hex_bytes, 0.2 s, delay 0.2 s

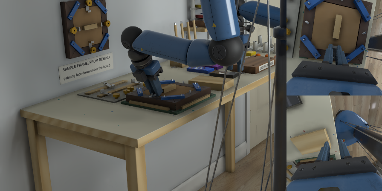R 316 415 1723, 0 100 0, 77 0 -64, 32. L 17 447 1579, 29 89 34, 76 0 -65, 15. Base. Camera 500, -2 28 96, 100 6 0

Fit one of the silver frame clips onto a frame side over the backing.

800800800800800800A8D800800800800800800B3D800800800
